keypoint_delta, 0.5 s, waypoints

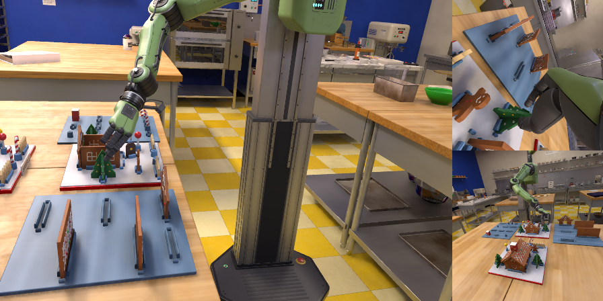R -276 388 910, -51 84 -17, 23 -6 -97, 12, tips 15 28 124, 15 65 126, 7 44 74, -10 40 66. Base. Camera 471, 3 36 93, 100 -8 0

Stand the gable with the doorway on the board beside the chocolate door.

R501467494501500507498503515t500500500i499500500m500500500r500500500 B500500500
